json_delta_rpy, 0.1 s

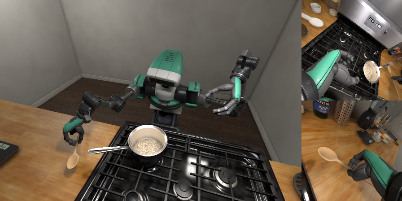R 753 -299 68, 9 6 -99, 55 -84 0, 8, tips 16 37 123, 23 60 125, 6 59 125, -10 42 56, -22 42 51. L 567 259 280, 25 -82 -52, -76 -50 41, 58, tips 15 -10 124, 21 -82 126, 4 -83 125, -12 -84 122, -27 -90 109. Camera 1096 149 627, -79 -22 -58, -27 96 1

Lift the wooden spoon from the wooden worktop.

{"right": {"position": {"x": -1.7, "y": 4.1, "z": 13.3}, "rotation": {"roll": 3.5, "pitch": -1.4, "yaw": -1.0}, "grip": 0.00}, "left": {"position": {"x": 4.7, "y": -15.4, "z": -2.4}, "rotation": {"roll": -0.8, "pitch": 0.7, "yaw": -0.5}, "grip": 0.48, "thumb": {"thumb_x": 0.0, "thumb_y": 1.0, "thumb_z": 0.0}, "index": {"index_x": 0.0, "index_y": -3.9, "index_z": 0.0}, "middle": {"middle_x": 0.0, "middle_y": -6.1, "middle_z": 0.0}, "ring": {"ring_x": 0.0, "ring_y": -3.1, "ring_z": 0.0}, "little": {"little_x": 0.6, "little_y": -1.5, "little_z": -0.4}}}
